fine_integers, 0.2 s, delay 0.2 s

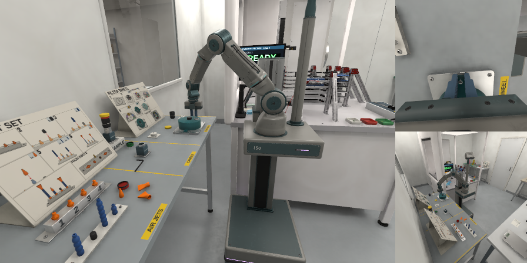R -158 -454 32, 0 -1 -100, 3 100 -1, 14. Base. Camera 1064 -143 420, -91 -22 -35, -21 98 -5
-15789,-45449,3155,443,31365,-180,1377,0,0,0

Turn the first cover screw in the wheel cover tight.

-14802,-46276,3190,453,31380,-110,1281,-15,0,-22
